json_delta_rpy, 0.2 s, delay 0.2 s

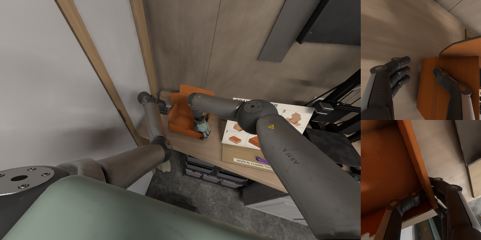R 589 0 41, 3 -20 -98, -35 -92 18, 1, tips 0 3 136, 23 16 147, 0 22 146, -23 7 143. L 712 267 86, 48 -43 -76, -3 -88 48, 48, tips 0 35 146, 23 -31 147, 0 -31 147, -23 -31 146. Base. Camera 126 22 718, 62 17 -77, 26 -97 0

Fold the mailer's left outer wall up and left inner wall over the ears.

{"right": {"grip": 0.00}, "left": {"grip": 0.35}}
